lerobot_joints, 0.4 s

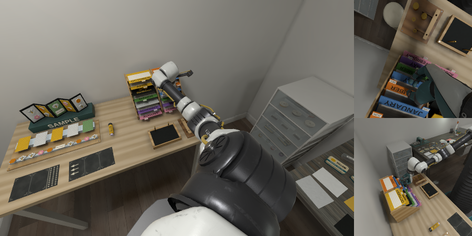R joints 28 42 68 23 -79 -149, 499 -657 156, 61 -63 -47, -33 34 -88, 15, tips 15 32 124, 23 62 125, 6 61 125, -10 40 66, -21 39 60. Torso joints 459. Base. Head -55 48. Camera 38 -71 710, 39 -54 -74, -82 -58 0
{"j1.pos": 28.3, "j2.pos": 41.5, "j3.pos": 67.6, "j4.pos": 23.4, "j5.pos": -79.3, "j6.pos": -149.0, "grip.pos": 15, "thumb_x.pos": 15.1, "thumb_y.pos": 32.0, "thumb_z.pos": 124.3, "index_x.pos": 23.4, "index_y.pos": 61.7, "index_z.pos": 125.1, "middle_x.pos": 6.5, "middle_y.pos": 61.4, "middle_z.pos": 125.4, "ring_x.pos": -9.8, "ring_y.pos": 40.3, "ring_z.pos": 66.3, "little_x.pos": -21.3, "little_y.pos": 39.1, "little_z.pos": 59.8, "t1.pos": 459.1, "forward.pos": 0.0, "left.pos": 0.0, "turn_left.pos": 0.0, "pan.pos": -54.7, "tilt.pos": 47.9}

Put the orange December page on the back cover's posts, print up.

{"j1.pos": 36.4, "j2.pos": 38.7, "j3.pos": 56.5, "j4.pos": 19.4, "j5.pos": -75.9, "j6.pos": -153.9, "grip.pos": 15, "thumb_x.pos": 15.2, "thumb_y.pos": 32.4, "thumb_z.pos": 124.4, "index_x.pos": 23.4, "index_y.pos": 61.8, "index_z.pos": 125.1, "middle_x.pos": 6.5, "middle_y.pos": 61.5, "middle_z.pos": 125.5, "ring_x.pos": -9.8, "ring_y.pos": 40.4, "ring_z.pos": 66.4, "little_x.pos": -21.5, "little_y.pos": 39.1, "little_z.pos": 60.0, "t1.pos": 459.1, "forward.pos": 0.1, "left.pos": -0.3, "turn_left.pos": 0.0, "pan.pos": -54.7, "tilt.pos": 47.9}
